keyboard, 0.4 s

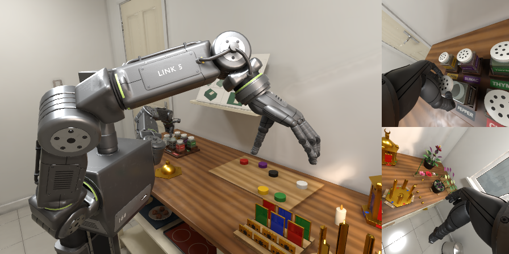R 159 185 428, 1 100 -1, 92 -1 -39, 81, tips 13 -10 103, 18 89 104, 3 90 105, -11 90 102, -24 88 86. L -154 533 1583, 0 100 -1, -5 -1 -100, 22, tips 13 -16 90, 13 -65 91, 5 -37 56, -8 -35 50, -18 -34 45. Base. Camera 1491, -1 29 96, 100 5 0

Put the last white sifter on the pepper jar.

R> d8 f5 s8 L> d6 r4 s6 x4 B 2 -1 0.0
